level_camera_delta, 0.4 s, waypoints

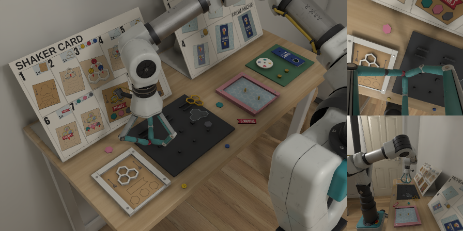R -62 784 662, 4 100 -4, 84 -1 54, 7, tips 0 -14 167, 6 4 167, -7 4 167. Camera 808, 0 71 71, 100 0 0

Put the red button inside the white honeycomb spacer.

R435505429504500504493t500505498i493496496m506496496
